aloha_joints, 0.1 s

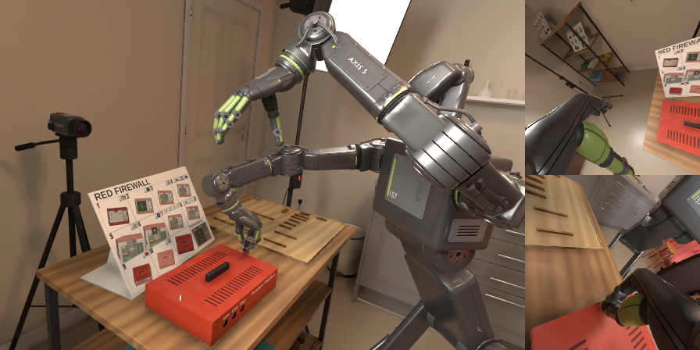R joints 81 16 -93 48 109 -110 -142, 499 -153 107, 0 1 -100, -100 4 0, 0, tips 14 42 125, 24 49 125, 6 51 126, -10 41 64, -21 40 58. L joints 111 23 -68 72 71 -99 45, 578 122 479, 0 0 -100, -100 0 0, 96, tips 15 12 123, 21 -106 124, 4 -106 125, -13 -107 122, -28 -104 102. Torso joints 442. Base. Camera 708 723 568, -25 -93 -25, -97 23 11
[1.929, 0.403, -1.193, 1.261, 1.233, -1.731, 0.780, 1.00, 0.015, 0.012, 0.123, 0.021, -0.106, 0.124, 0.004, -0.106, 0.125, -0.013, -0.107, 0.122, -0.028, -0.104, 0.102, 1.420, 0.275, -1.615, 0.846, 1.909, -1.927, -2.486, 0.00, 0.014, 0.042, 0.125, 0.024, 0.049, 0.125, 0.006, 0.051, 0.126, -0.010, 0.041, 0.064, -0.021, 0.040, 0.058, 0.442, 0.000, 0.000, 0.000]

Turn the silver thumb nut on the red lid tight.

[1.929, 0.400, -1.193, 1.257, 1.232, -1.729, 0.779, 1.00, 0.015, 0.012, 0.123, 0.021, -0.106, 0.124, 0.004, -0.106, 0.125, -0.013, -0.107, 0.122, -0.028, -0.104, 0.102, 1.406, 0.271, -1.611, 0.833, 1.892, -1.919, -2.488, 0.00, 0.015, 0.045, 0.124, 0.024, 0.050, 0.126, 0.006, 0.050, 0.125, -0.010, 0.041, 0.064, -0.021, 0.040, 0.058, 0.441, 0.000, 0.000, 0.000]
